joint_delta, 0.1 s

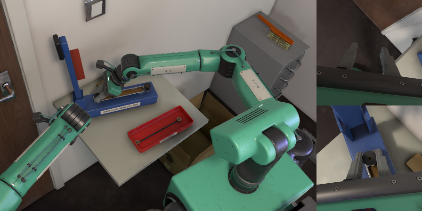R joints 87 16 -94 81 -93 48 0, 682 101 94, 24 53 -81, 91 -40 1, 26. L joints 102 64 -97 127 73 -97 -75, 510 344 177, 30 29 -91, 70 -72 -1, 46. Torso joints 565. Base. Camera -93 466 1216, 45 -40 -80, -53 -84 12

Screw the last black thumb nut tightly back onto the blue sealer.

R512490478548329526816490 L499500499500498501501500 T502 B500500500
